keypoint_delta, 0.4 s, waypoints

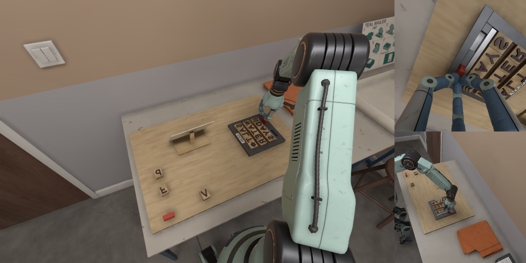R 334 644 593, 0 100 -2, -91 -1 -41, 2, tips 0 -11 145, 2 6 143, -10 -2 144. Base. Camera 711, 0 79 62, 100 0 0

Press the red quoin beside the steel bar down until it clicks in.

R492504517534499489485499467t500488501i517506503m490512502 B500500500
